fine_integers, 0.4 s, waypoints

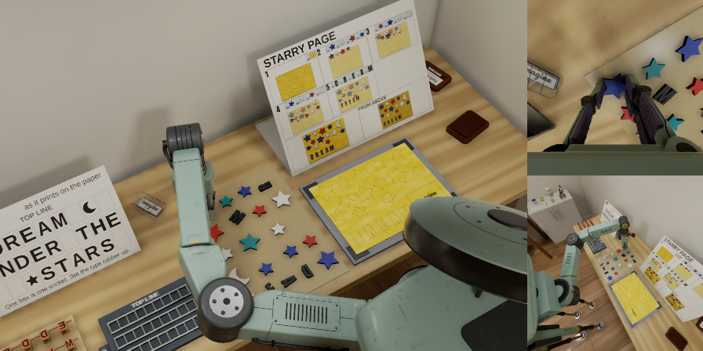R 750 219 873, 0 0 -100, -49 -87 0, 34. Base. Camera -101 448 2147, 54 -25 -80, -48 -88 -5
74965,21887,87266,30380,-7973,57,3356,0,0,0

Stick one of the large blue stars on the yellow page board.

74289,20104,89742,30333,-8127,42,2787,-39,29,3
